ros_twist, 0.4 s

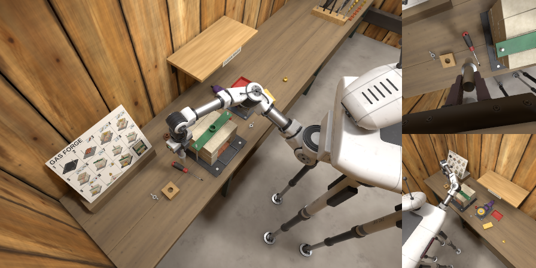R 784 186 304, 2 0 -100, -39 -92 0, 22. Base. Camera 513 629 1252, 19 -50 -85, -94 -34 -1

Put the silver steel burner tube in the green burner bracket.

twist: {linear: {x: -0.081, y: -0.244, z: 0.083}, angular: {x: 0.01, y: 0.01, z: -0.97}}
gripper: {position: 0.012}
cmd_vel: {linear: {x: 0.000, y: 0.000}, angular: {z: 0.000}}
